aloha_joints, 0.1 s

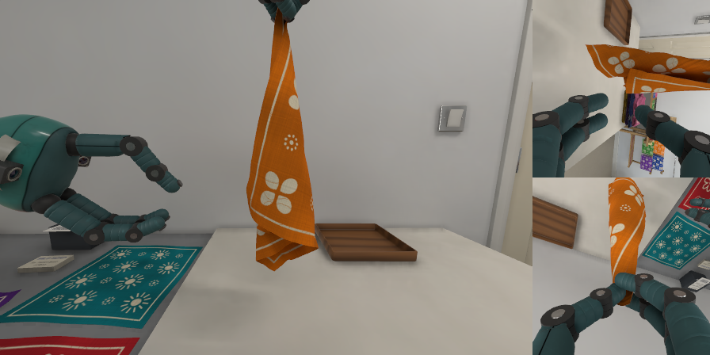R joints 132 53 -72 100 -78 88 143, 457 -25 1256, 46 13 -88, -41 91 -8, 0, tips 0 -4 143, 12 2 144, -12 7 146. L joints 86 93 -91 128 -7 16 -97, 412 123 1027, 28 -87 -40, 4 -41 91, 26, tips 0 22 146, 12 -21 147, -12 -21 147. Torso joints 472. Base. Head 0 8. Camera 200 0 1083, 99 0 -14, 0 -100 0
[1.496, 1.615, -1.581, 2.234, -0.122, 0.286, -1.701, 0.21, 0.000, 0.022, 0.146, 0.012, -0.021, 0.147, -0.012, -0.021, 0.147, 2.297, 0.932, -1.265, 1.740, -1.366, 1.540, 2.492, 0.00, 0.000, -0.004, 0.143, 0.012, 0.002, 0.144, -0.012, 0.007, 0.146, 0.472, 0.000, 0.000, 0.000, 0.001, 0.139]

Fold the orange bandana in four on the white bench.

[1.565, 1.591, -1.651, 2.195, -0.067, 0.334, -1.584, 0.21, 0.000, 0.023, 0.146, 0.012, -0.022, 0.147, -0.012, -0.022, 0.147, 2.297, 0.932, -1.265, 1.740, -1.365, 1.540, 2.492, 0.00, 0.000, 0.005, 0.138, 0.012, -0.004, 0.142, -0.012, -0.004, 0.141, 0.472, 0.000, 0.000, 0.000, 0.001, 0.138]
